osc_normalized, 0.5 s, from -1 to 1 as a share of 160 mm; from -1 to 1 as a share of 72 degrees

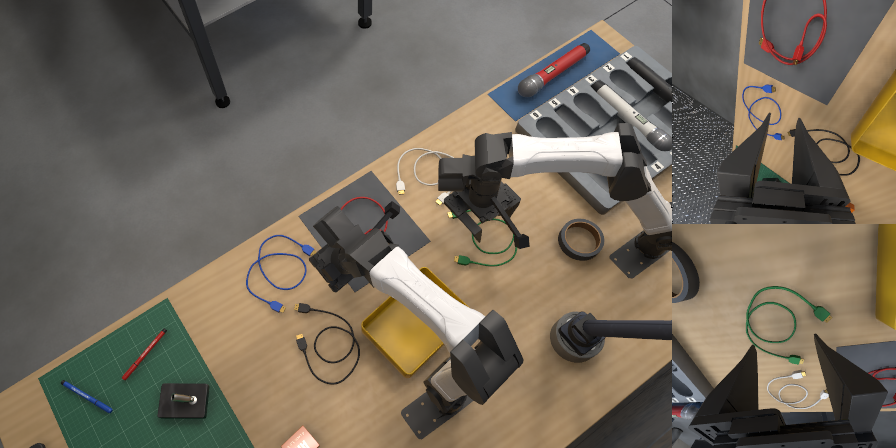R 278 15 904, -4 -9 -100, -1 100 -8, 75. L 404 309 951, 42 9 -90, -90 -10 -43, 34. Camera 8 553 2045, 38 -21 -90, -56 -82 -4

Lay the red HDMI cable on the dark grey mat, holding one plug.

done
